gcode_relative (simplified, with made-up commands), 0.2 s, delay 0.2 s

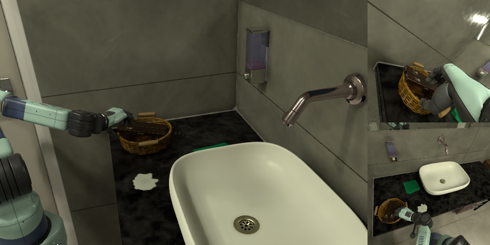R 52 460 111, -1 49 -87, 1 87 49, 44, tips 15 17 124, 21 76 125, 4 76 125, -12 77 122, -28 79 110. Camera 829 -441 729, -44 77 -46, 88 47 -5

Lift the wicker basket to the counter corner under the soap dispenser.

G91 G1 X0.0 Y0.0 Z0.0 A0.0 B0.0 C0.0 S44.4
